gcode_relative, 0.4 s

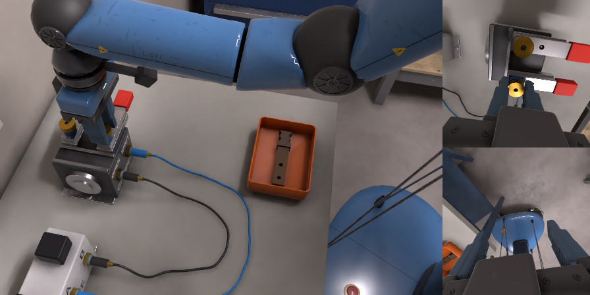R 528 -64 195, 0 0 -100, 0 -100 0, 94. L 576 459 135, 0 0 -100, 41 -91 0, 25. Base. Camera 173 690 721, 33 -45 -83, -79 -61 2

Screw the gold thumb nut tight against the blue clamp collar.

T2 G91 G1 X0.1 Y-0.5 Z-0.2 A0.0 B0.0 C-47.9 S0.3
